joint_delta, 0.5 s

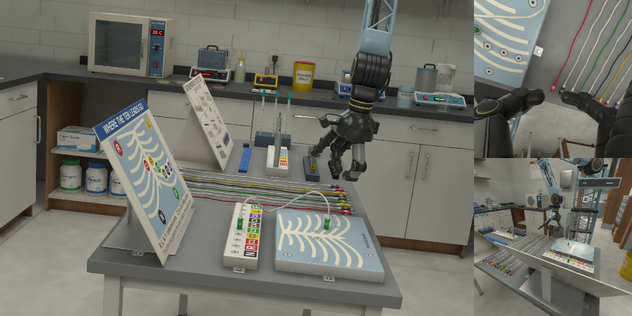R joints 67 70 26 128 47 -33 -21, 400 -293 916, 8 -10 -99, 14 -98 11, 25, tips 0 -25 157, 30 125 157, 0 23 160, -30 122 159. Torso joints 829. Camera 908 1138 1298, -15 -96 -24, -99 13 9

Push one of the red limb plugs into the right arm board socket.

R500563474451518476514501t500500501i500499500m500500500r500503497 T499
